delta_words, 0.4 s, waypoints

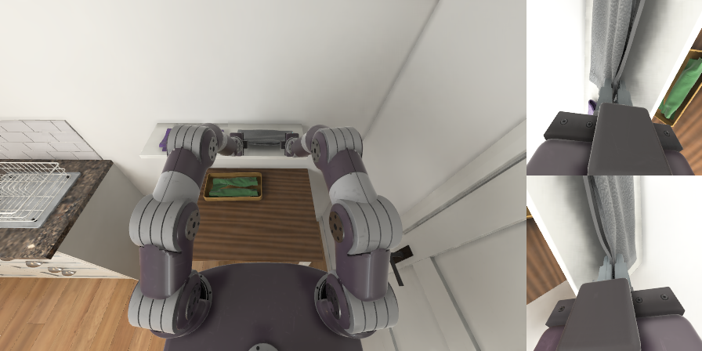R 110 616 673, -9 61 79, 0 -79 61, 8. L -100 618 675, 11 62 78, -1 78 -62, 12. Base. Head 0 52. Camera 1015, 0 79 61, 100 0 0

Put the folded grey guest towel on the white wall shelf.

R down 2 near 4 tipleft 1 close 2 L down 1 near 6 tipright 1 close 4 B500500500
